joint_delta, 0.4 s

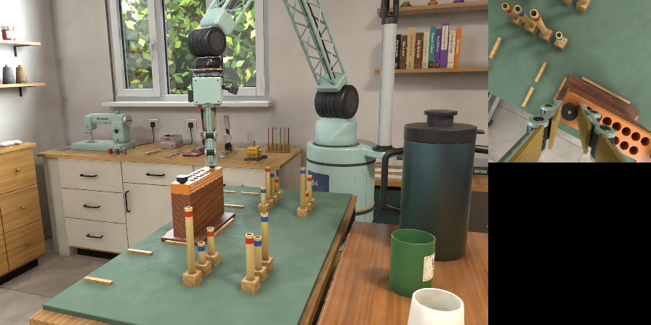R joints -13 31 107 0 42 -133, 729 159 206, 0 0 -100, 56 83 0, 29. Torso joints 175. Base. Camera 1356 1271 453, -54 -81 -20, -83 56 -3

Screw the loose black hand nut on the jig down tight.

R500500500501500644489 B500500500
